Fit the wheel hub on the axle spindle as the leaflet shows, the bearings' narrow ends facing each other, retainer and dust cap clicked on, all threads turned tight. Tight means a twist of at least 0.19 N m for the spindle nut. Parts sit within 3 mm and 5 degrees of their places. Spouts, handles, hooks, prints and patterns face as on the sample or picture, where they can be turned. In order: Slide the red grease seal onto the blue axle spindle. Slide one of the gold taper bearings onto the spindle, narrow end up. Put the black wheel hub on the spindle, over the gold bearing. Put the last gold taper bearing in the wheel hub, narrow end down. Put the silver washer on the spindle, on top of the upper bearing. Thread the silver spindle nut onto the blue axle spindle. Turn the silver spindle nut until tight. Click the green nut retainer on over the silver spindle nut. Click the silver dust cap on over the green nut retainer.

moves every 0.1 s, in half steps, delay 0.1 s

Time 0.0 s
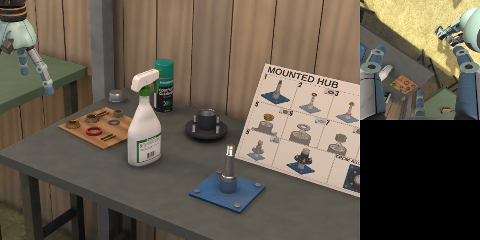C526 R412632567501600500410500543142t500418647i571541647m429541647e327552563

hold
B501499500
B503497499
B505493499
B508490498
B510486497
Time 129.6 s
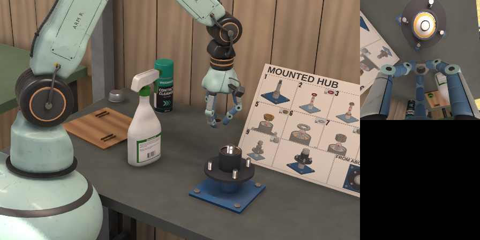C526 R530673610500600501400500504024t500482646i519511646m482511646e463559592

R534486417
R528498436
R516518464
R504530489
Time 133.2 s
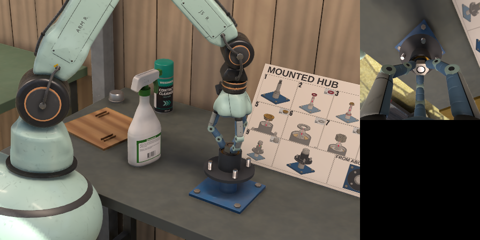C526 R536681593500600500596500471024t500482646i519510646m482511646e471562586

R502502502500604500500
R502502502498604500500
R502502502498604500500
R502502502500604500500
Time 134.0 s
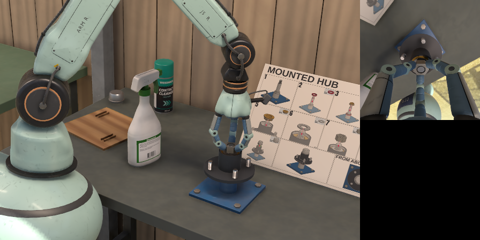C526 R537681593500600500470500405024t500482646i519510646m482511646e471562587

R502502498498606500500t500514493i480490489m519487489
R500502498498604500500
R500502498500598500500
R500502500500562500500
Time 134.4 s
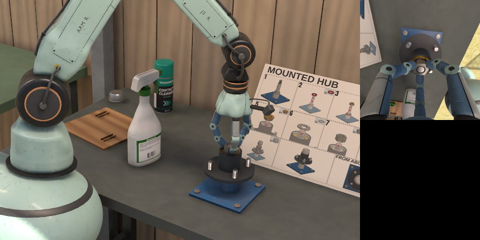C526 R537681593500600500411500454024t500482646i519510646m482510646e472562587

hold
hold
hold
R498500498500496500500t500508496i490494495m510494495
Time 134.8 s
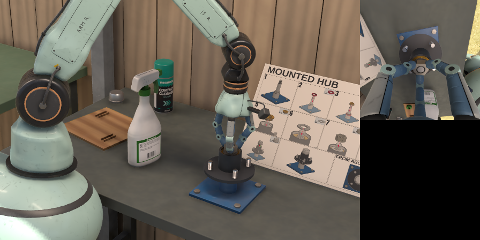C526 R537681593500600500404500471024t500482646i519511646m482510646e472562587

R496500497500486500500t500499500i499500500m501500500
R496500497500452500500t500498500i502501500m498501500
R498500498500414502500t500497500i504502500m497503500
R500500500500398502500t500493500i507504500m494505500
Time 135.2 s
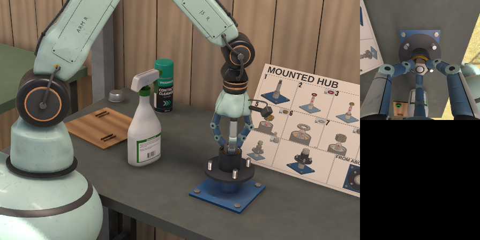C526 R537681592500600500421500439030t500477647i520511646m479511646e471562586

R500500500502396500500t500493499i505503500m494505500
R500500500502396500500t500493499m496503500
R500500500500396500500t500498500m499501500
R500500500500396500500m501500500
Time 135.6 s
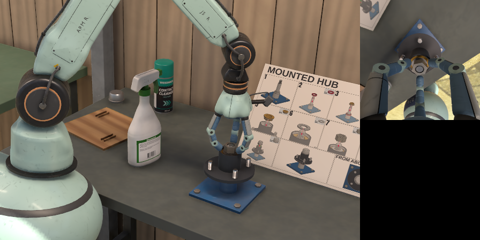C526 R537681592500600500479500402043t500470646i525514646m474515646e472562586

R500500500500396500500
R500500500500396500500t500501500
R500500500502398500500
R500500500502396500500
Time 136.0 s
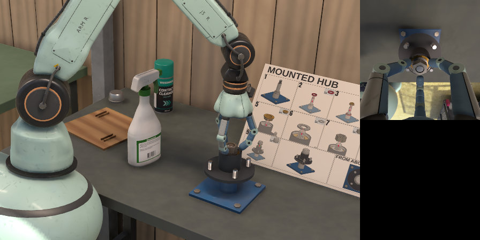C526 R537681592500600500554500416042t500471647i525514646m475515646e471562586

R500500500500394500500
R500500500500396500500
R500500500500396500500
R500500500500396500500
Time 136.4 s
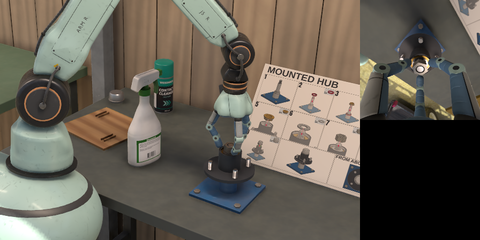C526 R537681592500600500598500480042t500471646i525514646m475515646e471562586

R500500500500396500500
R500500500500394502500
R500500500500394502500
R500500500500396500500
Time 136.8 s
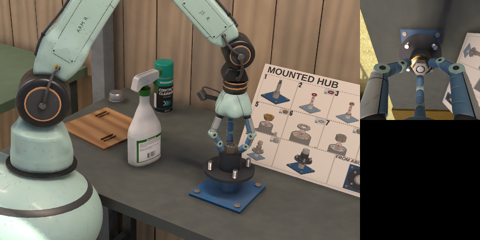C526 R537681592500600500583500556042t500471646i525514646m475515646e471562586

R500500500500398500500
R500500500500398500500
R500500500500396500500
R500500500500396500500
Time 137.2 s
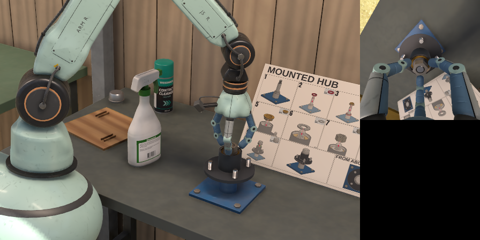C526 R537681592500600500509500600042t500471646i525514646m475515646e471562586

R500500500500394500500
R500500500500396500500
R500500500500404502500
R500500500500440502500
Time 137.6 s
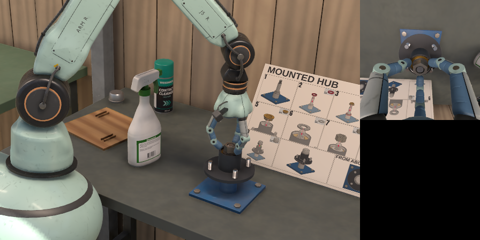C526 R537681592500600500443500582042t500471646i525514646m475515646e471562586

R500500500500480500500
R500500500
hold
Rt500506500i496498500m504497500
Rt500512500i491495500m510494500
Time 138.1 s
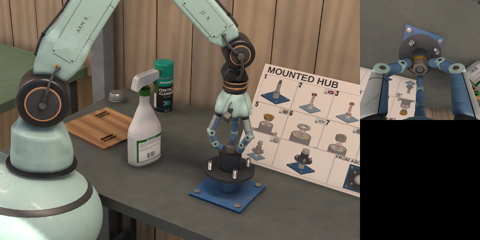C526 R537681592500600500429500571042t500471646i525514646m475515646e471562586

R500500500500502500500t500512500i491495500m510494500
R500500500500504500500t500505500i492496500m504498500
R500500500500506500500t500502499i499500500m502498499
R500502500500510500500t500510495i490494494m512492493
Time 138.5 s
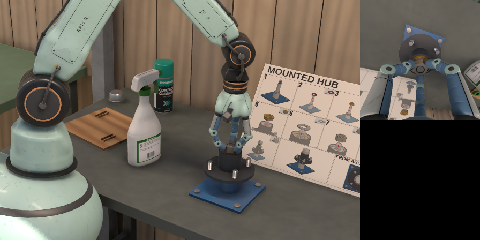C526 R537681592500600500431500572027t500479648i519511647m481512648e471562586

R500502500500522500500t500518491i481489488m521487487
R500500500500554500500t500517492i482489489m520488488
R500500500500586500500i482490490m519488489
R500500500500602500500i481489490m520487489
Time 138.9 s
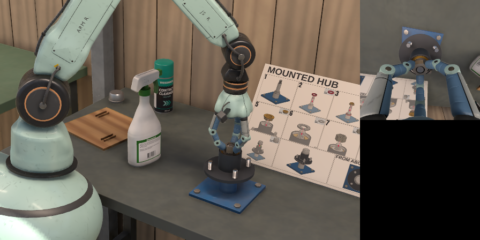C526 R537681592500600500448500585025t500480646i518510646m482511646e472562586

R500498500500604500500t500519491i479488488m523486487
R500500500500602500500t500521489i476487485m525485484
R500500500500602500500i475486484m526484483
R500498500500604500500
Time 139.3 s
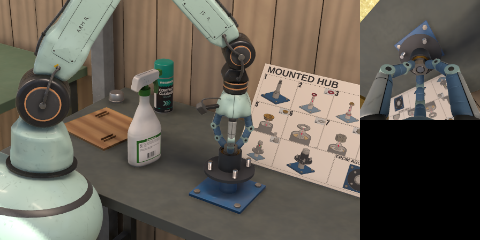C526 R537682592500600500522500597024t500481646i518510646m482511646e472562586

R500500500500604500500t500521489
R500500500498604500500
R500498500498602500500
R502500500500604500500
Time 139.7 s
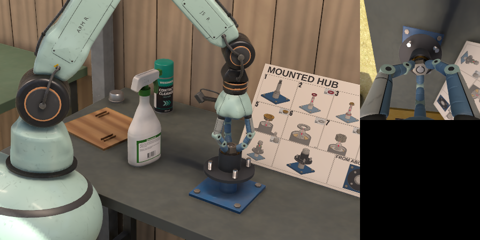C526 R537682593500600500590500545024t500481646i518510646m482511646e472562586

R502500500500604498500
R500498498500604498500
R500498498500602500500
R502498498500602500500
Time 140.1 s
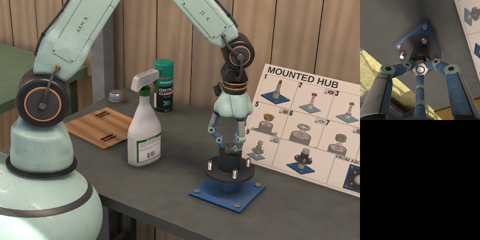C526 R537682593500600500595500467024t500481646i518510646m482511646e472562586

R500498498498602500500
R500500498498602500500
R500500498500604500500
R500498498500604500500
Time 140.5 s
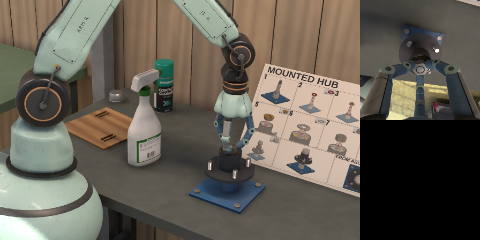C526 R537682593500600500545500410024t500481646i518510646m482511646e472562586

R500498498498604500500
R500500498498604500500
R498500498500602500500
R498498498500602500500
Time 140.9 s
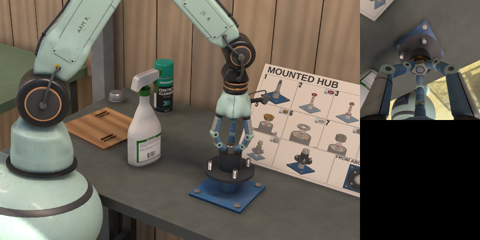C526 R537682593500600500468500405024t500481646i518510646m482511646e472562586

R498498498498604500500
R498500498498604500500
R498500498500596500500
R498498498500560500500
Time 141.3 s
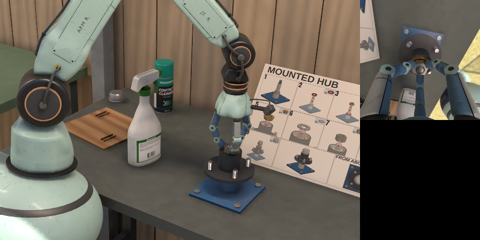C526 R537682593500600500410500456024t500481646i518510646m482510646e472562586

hold
hold
hold
R498500500500496500500t500511495i487493493m514491493
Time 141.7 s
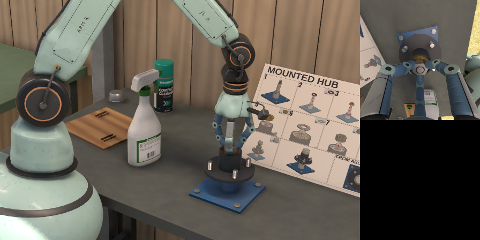C526 R537682593500600500404501472024t500481646i517510646m482510646e472562586

R498500500500486500500t500501500i499500500m501500500
R498500500500450502500t500498500i502501500m498501500
R498500500500412502500t500496500i504502500m497503500
R500500500500394500500t500493499i507503500m494504499
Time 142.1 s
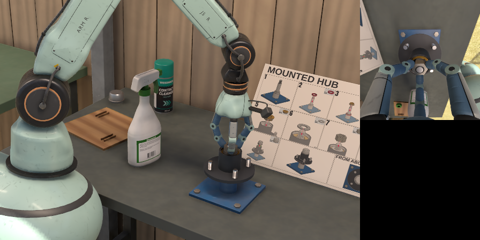C526 R537682592500600500415500447029t500478647i519511646m480511647e472562586

R500500500500392500500t500492499i507503500m495504500
R500500500500390500500t500495500i504502501m497502500
R500500500500390500500t500499500
R500500500500390500500
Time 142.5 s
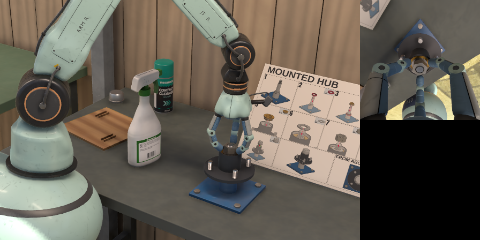C526 R537682592500600500492500400042t500470646i525514647m475514646e472562586

R500500500502392500500
R500500500502392500500
R500500500500392500500
R500500500500392500500
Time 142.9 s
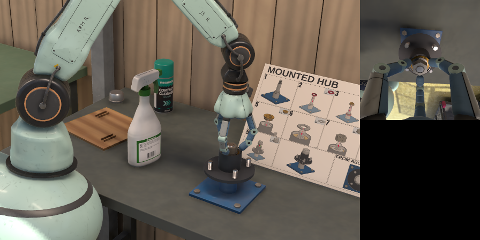C526 R537682592500600500559500419042t500471646i525514647m475514646e472562586

R500500500500390500500
R500500500500392502500
R500500500500392502500
R500500500500390500500
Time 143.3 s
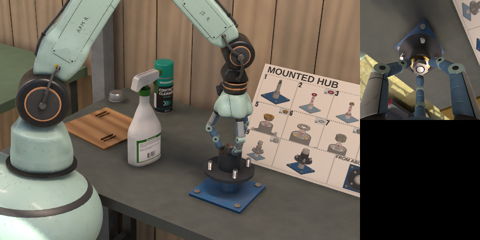C526 R537682593500600500600500500042t500471646i525514647m475514646e472562586

R500500500500392500500
R500500500500392500500
R500500500502392500500
R500500500500394502500
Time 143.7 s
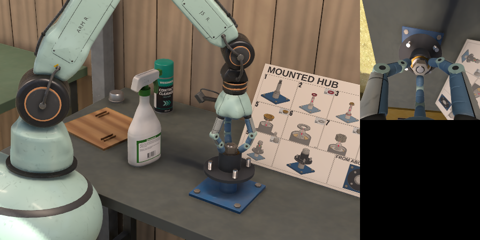C526 R537682593500600500575500566042t500471646i525514647m475514646e471562586

R500500500500392500500
R500500500500390500500
R500500500500392500500
R500500500500392500500
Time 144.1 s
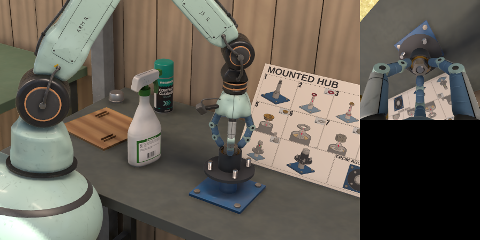C526 R537682592500600500502500600042t500471646i525514647m475514646e471562586

R500500500500392500500
R500500500500392500500
R500500500500400500500
R500500500500436500500
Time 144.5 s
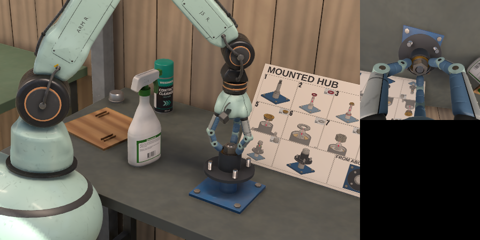C526 R537682593500600500423500563042t500471646i525514647m475514646e471562586

R500500500500478500500
hold
hold
R500500500500502500500t500505500i494497500m505497500
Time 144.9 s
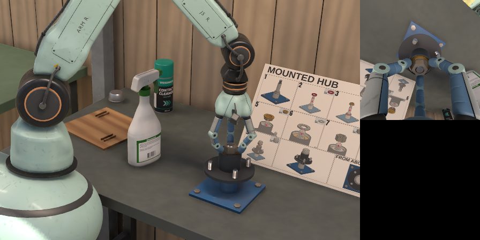C526 R537682593500600500417500555042t500471646i525514647m475514646e471562586

R500500500500504500500t500511500i489494500m510494500
R500500500500504500500t500511500m510494500
R500500500500506500500t500503499i495497498m504497498
R500500500500510500500t500508495i489494493m511493493
